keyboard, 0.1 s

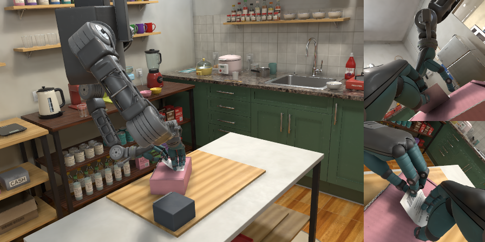R -70 661 1352, 4 99 -12, 19 11 98, 40, tips 15 19 124, 20 73 126, 4 74 125, -12 75 122. L -123 641 1384, 82 57 -11, -56 82 8, 0, tips 15 -44 123, 21 -55 124, 4 -55 123, -12 -51 121. Base. Camera 768, -2 32 95, 100 7 0

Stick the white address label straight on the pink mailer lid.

R> z2
